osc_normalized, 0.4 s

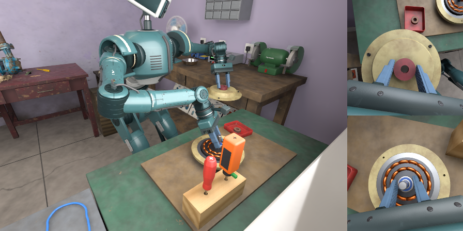R 506 -132 836, 46 11 -88, 21 -98 -1, 34. L 358 233 937, 35 -27 -90, -62 -78 -1, 47. Base. Camera 709 -710 1272, -52 71 -48, 80 59 1

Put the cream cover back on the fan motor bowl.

[0.001, 0.000, 0.000, 0.006, 0.016, 0.000, 0.09, 0.000, 0.000, 0.000, 0.000, 0.000, 0.000, 0.33, 0.000, 0.000, 0.000]
